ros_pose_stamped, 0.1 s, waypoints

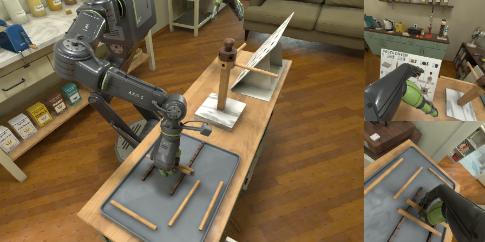R 422 -559 874, 5 26 -97, -19 -95 -26, 8, tips 15 31 125, 24 53 125, 7 54 125, -10 42 58, -22 41 52. L 465 53 1141, 21 -62 -76, -95 -31 -1, 96, tips 15 12 123, 21 -106 124, 4 -106 125, -13 -107 122, -28 -104 102. Base. Camera 589 -935 1486, -24 67 -70, 95 30 -3
right_pose: {position: {x: 0.4224, y: -0.5590, z: 0.8736}, orientation: {x: -0.987, y: 0.099, z: -0.010, w: 0.130}}
right_gripper: {position: 0.0078}
right_thumb: {thumb_x: 0.0147, thumb_y: 0.0308, thumb_z: 0.1247}
right_index: {index_x: 0.0239, index_y: 0.0534, index_z: 0.1251}
right_middle: {middle_x: 0.0067, middle_y: 0.0539, middle_z: 0.1254}
right_ring: {ring_x: -0.0099, ring_y: 0.0421, ring_z: 0.0577}
right_little: {little_x: -0.0217, little_y: 0.0414, little_z: 0.0521}
left_pose: {position: {x: 0.4650, y: 0.0530, z: 1.1407}, orientation: {x: 0.759, y: -0.552, z: 0.282, w: 0.201}}
left_gripper: {position: 0.0960}
left_thumb: {thumb_x: 0.0150, thumb_y: 0.0120, thumb_z: 0.1231}
left_index: {index_x: 0.0211, index_y: -0.1057, index_z: 0.1242}
left_middle: {middle_x: 0.0040, middle_y: -0.1062, middle_z: 0.1253}
left_ring: {ring_x: -0.0126, ring_y: -0.1069, ring_z: 0.1215}
left_little: {little_x: -0.0282, little_y: -0.1044, little_z: 0.1022}
base: {forward: 0.0000, left: 0.0000, turn_left: 0.000}

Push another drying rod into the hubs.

right_pose: {position: {x: 0.4163, y: -0.5400, z: 0.8936}, orientation: {x: -0.987, y: 0.100, z: -0.007, w: 0.127}}
right_gripper: {position: 0.0000}
right_thumb: {thumb_x: 0.0153, thumb_y: 0.0396, thumb_z: 0.1223}
right_index: {index_x: 0.0229, index_y: 0.0493, index_z: 0.1240}
right_middle: {middle_x: 0.0063, middle_y: 0.0496, middle_z: 0.1233}
right_ring: {ring_x: -0.0099, ring_y: 0.0421, ring_z: 0.0575}
right_little: {little_x: -0.0211, little_y: 0.0404, little_z: 0.0533}
left_pose: {position: {x: 0.4650, y: 0.0539, z: 1.1408}, orientation: {x: 0.759, y: -0.552, z: 0.281, w: 0.201}}
